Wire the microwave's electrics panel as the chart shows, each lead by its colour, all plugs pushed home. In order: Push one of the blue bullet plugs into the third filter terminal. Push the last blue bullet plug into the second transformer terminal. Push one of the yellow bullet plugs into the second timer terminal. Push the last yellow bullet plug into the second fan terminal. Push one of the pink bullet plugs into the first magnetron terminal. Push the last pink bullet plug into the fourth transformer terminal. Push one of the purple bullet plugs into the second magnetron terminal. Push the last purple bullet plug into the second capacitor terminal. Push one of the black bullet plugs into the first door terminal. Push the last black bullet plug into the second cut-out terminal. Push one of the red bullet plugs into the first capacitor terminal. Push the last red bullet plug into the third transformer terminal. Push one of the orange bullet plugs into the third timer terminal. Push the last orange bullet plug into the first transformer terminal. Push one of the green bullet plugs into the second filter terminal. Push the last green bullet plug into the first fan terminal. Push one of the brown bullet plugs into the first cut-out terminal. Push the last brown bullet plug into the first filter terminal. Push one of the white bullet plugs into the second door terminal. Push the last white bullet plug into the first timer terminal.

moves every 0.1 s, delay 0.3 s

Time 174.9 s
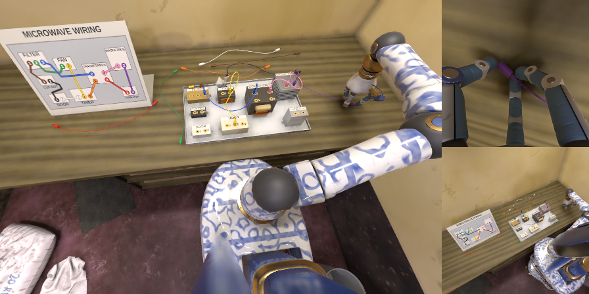C566 R636648370524597494406525524020t500462647i507504647m493504647e609578293 E493566

R496501501494501477500
R497500501495500482500m499500500
R499500501497500490500m499500500
Rm500500501
R500500499m501500500
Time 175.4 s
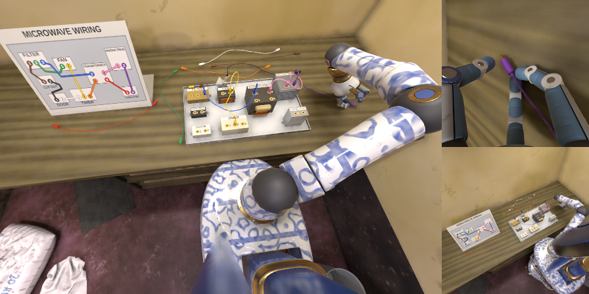C566 R635647370564575483428566519021t500461647i507504647m493504646e601570303 E493566

hold
hold
hold
hold
Rt500505500i496498500m505497500
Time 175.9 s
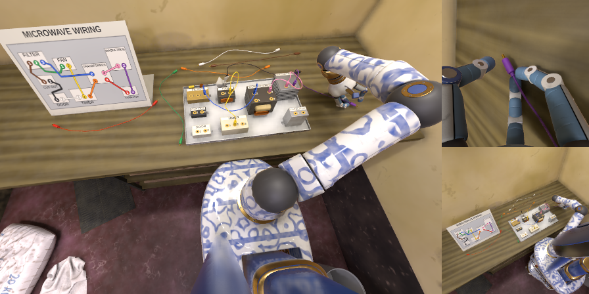C566 R635647370568571482432571518022t500461647i507504647m493504647e599570306 E493566

Ri496497500
Rt500505500i495497500m506497500
Rt500506500i494497499m506497499
Rt500505500
Rt500506500
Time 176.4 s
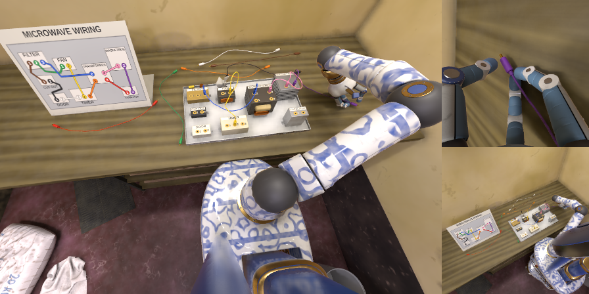C566 R635647370568571482431571518016t500465647i506503648m495502648e599570306 E493566

Rt500506500m506499497
Rt500506500
Rt500506499
Rt500506500
Rt500505500
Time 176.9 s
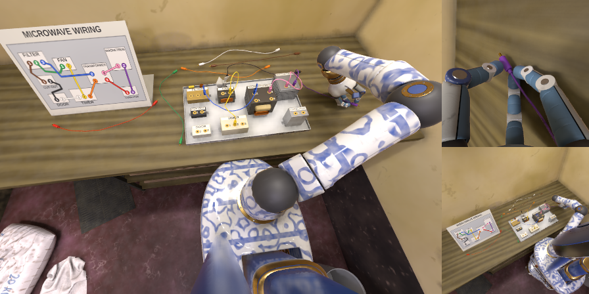C566 R635647370568571482431571518010t500474647i506501649m494501649e599570306 E493566

Rt500501500i494498497m507498497
Rt500506497i487494493m513494493
Rt500511495i481490488m519491488
Rt500514494i478489485m521490485
hold
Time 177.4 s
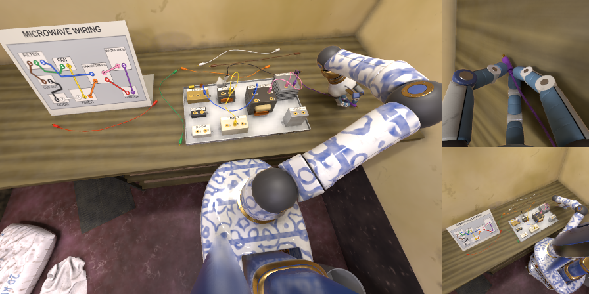C566 R635647370568571482431571518005t500479647i505501649m495501649e599570306 E493566

Rt500510495
hold
hold
hold
Rt500507497i483493489m517495489
